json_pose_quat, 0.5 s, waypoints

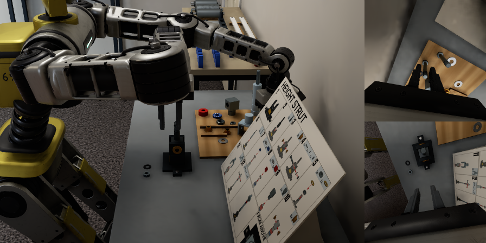R 306 -95 171, 0 0 -100, 100 -1 0, 28. L 605 75 60, 0 0 -100, -97 -24 0, 22. Base. Camera 308 -1038 669, 3 89 -46, 100 -3 0
{"right": {"position": [0.306, -0.095, 0.171], "rotation": [0.000, 0.710, 0.704, 0.001], "gripper": 0.028}, "left": {"position": [0.605, 0.075, 0.060], "rotation": [0.000, 0.787, -0.616, -0.002], "gripper": 0.022}, "base": [0.000, 0.000, 0.000]}

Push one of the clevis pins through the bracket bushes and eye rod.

{"left": {"position": [0.605, 0.075, 0.063], "gripper": 0.000}}
